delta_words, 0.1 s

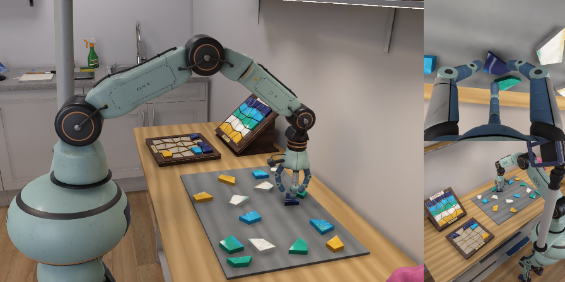R 268 603 1130, 0 100 0, 11 0 99, 50, tips 0 -33 147, 28 17 147, -28 17 147. Base. Camera 654, 1 36 93, 100 -1 0

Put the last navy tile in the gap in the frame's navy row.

R down 2 tipaway 0 open 1t500500500i500500500m499500501 B500500500
